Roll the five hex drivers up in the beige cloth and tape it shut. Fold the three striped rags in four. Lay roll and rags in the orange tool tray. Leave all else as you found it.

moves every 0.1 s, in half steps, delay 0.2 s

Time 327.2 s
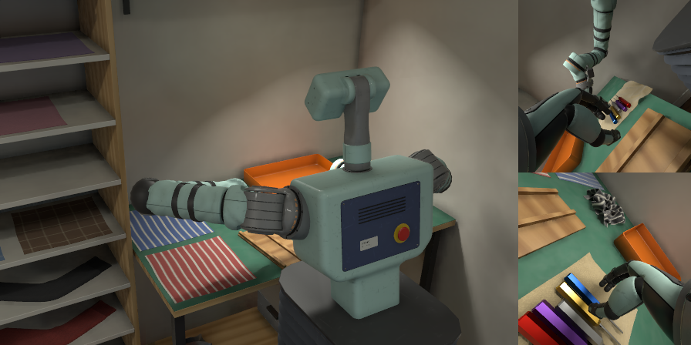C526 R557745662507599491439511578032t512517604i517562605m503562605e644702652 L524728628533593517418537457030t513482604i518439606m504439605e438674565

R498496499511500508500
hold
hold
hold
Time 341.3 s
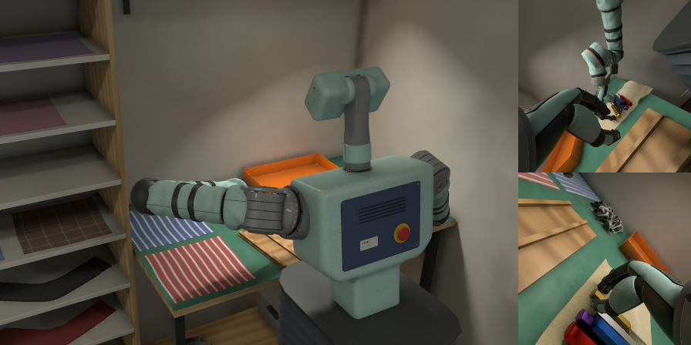C526 R553751650500600500443500582020t513524604i518556605m504556605e640721638 L524728628533593517418537457030t513482604i518439606m504439605e438674565

hold
hold
Rt500505500i500494500m500496500
hold
Rt500505500i500494500m500496500
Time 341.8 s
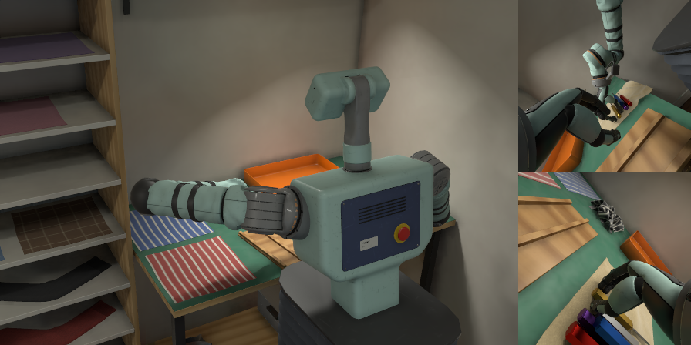C526 R553751650500600500443500582021t513523604i518556606m504557605e640721637 L524728628533593517418537457030t513482604i518439606m504439605e438674565

Rt500500499i500499499m500495500
Rt501506498i500495498m500499499
Rt502517495i499489496m500497498
Rt503526490i499483494m500494497
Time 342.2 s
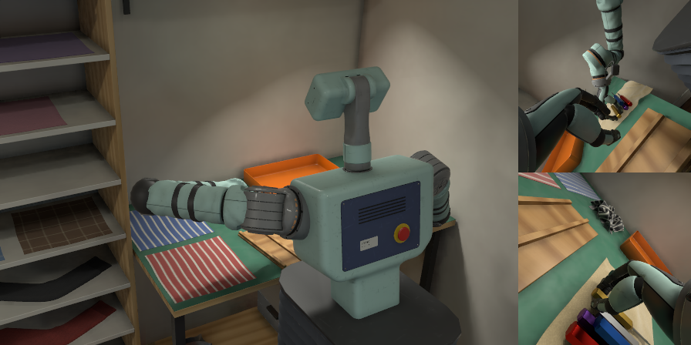C526 R553751650500600500443500582016t512524605i518552606m504552605e640721637 L524728628533593517418537457030t513482604i518439606m504439605e438674565

Rt503528489i499482493m500492497
Rt503526489
hold
hold
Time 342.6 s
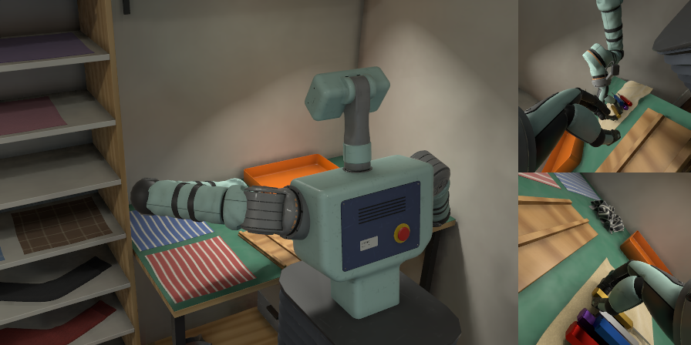C526 R553751650500600500443500582012t512527604i519550605m504552604e640721637 L524728628533593517418537457030t513482604i518439606m504439605e438674565

hold
hold
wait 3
R500494497
R500492497
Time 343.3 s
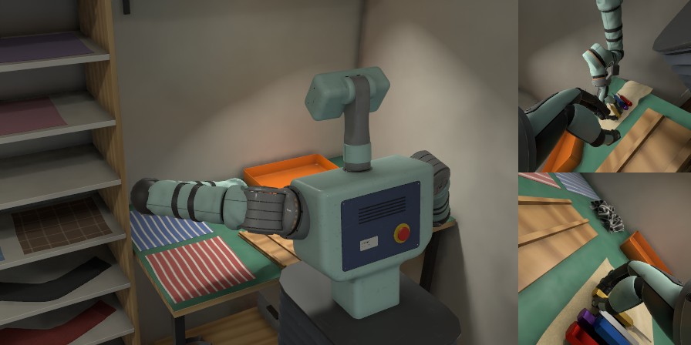C526 R553751650500600500443500582011t512527604i519550605m504552604e640721637 L524728628533593517418537457030t513482604i518439606m504439605e438674565

R500488500
R500484500
R500482500
R498480499
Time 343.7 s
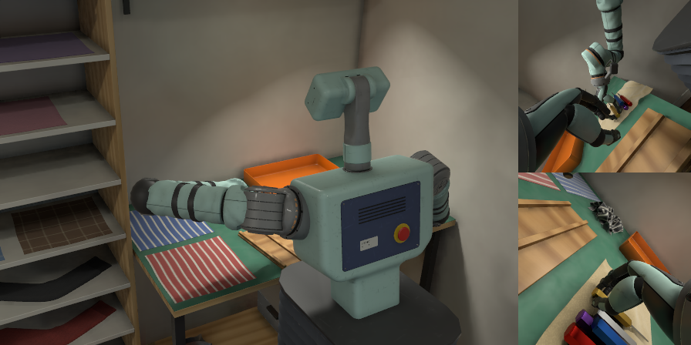C526 R553749650500600500443500582012t512527604i519550605m504552605e639721638 L524728628533593517418537457030t513482604i518439606m504439605e438674565

R500480497
R500482497
R500488500503502500500t505526489
R500490500
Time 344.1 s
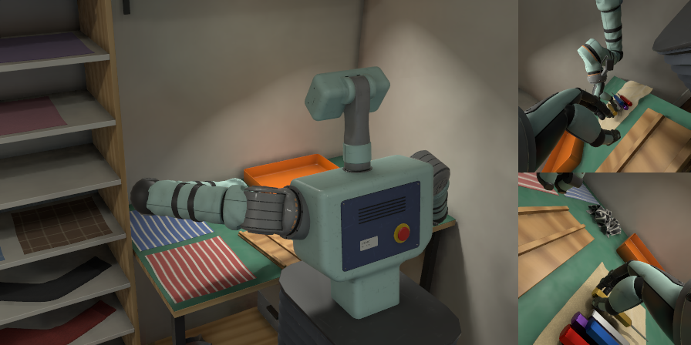C526 R552746650500600500443500582011t512527604i519550605m504552605e638721639 L524728628533593517418537457030t513482604i518439606m504439605e438674565

R501494498500500500500
hold
hold
hold
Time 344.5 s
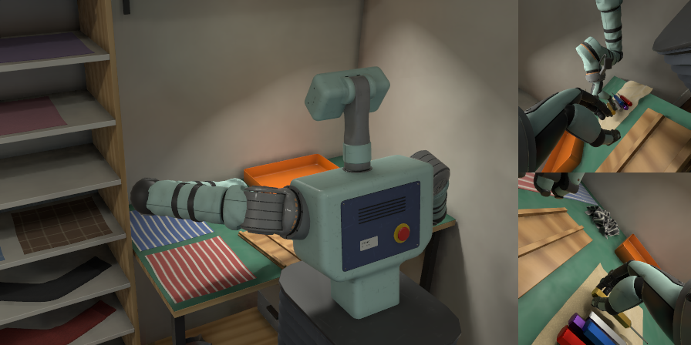C526 R552745650500600500444500583012t513527604i519550605m504552605e638721639 L524728628533593517418537457030t513482604i518439606m504439605e438674565

hold
R502496494496502495500
R503496490491502491500
R504498488488502486500e477498511
R505498486486502482500e472498515
R505498486484502484500
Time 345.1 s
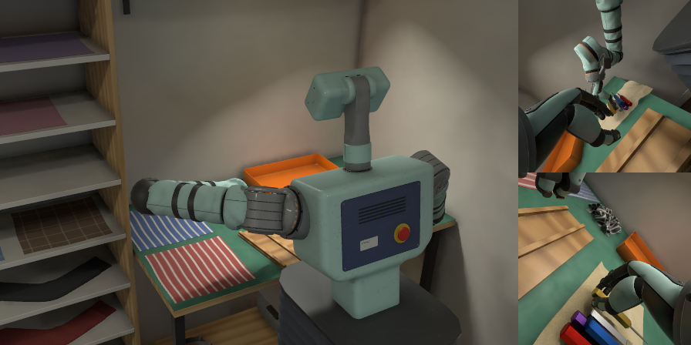C526 R553745649504600496445506583011t513527604i519550605m504552605e635721640 L524728628533593517418537457030t513482604i518439606m504439605e438674565

R504498488488502486500
R504500491491502491500
R502502494
R501502496498500499500
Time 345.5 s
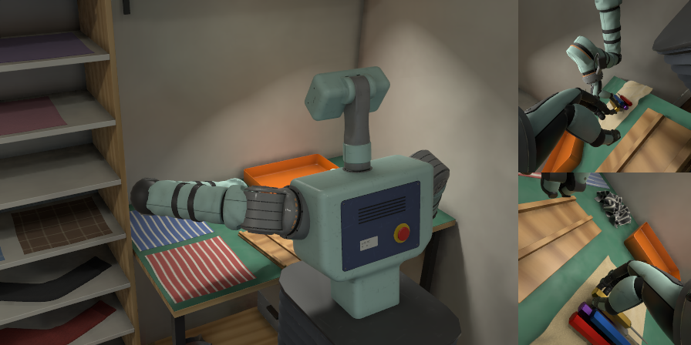C526 R554746646515598485447520583011t513527604i519550605m504552605e630721642 L524728628533593517418537457030t513482604i518439606m504439605e438674565

R502502497
R502500497
hold
R501498498
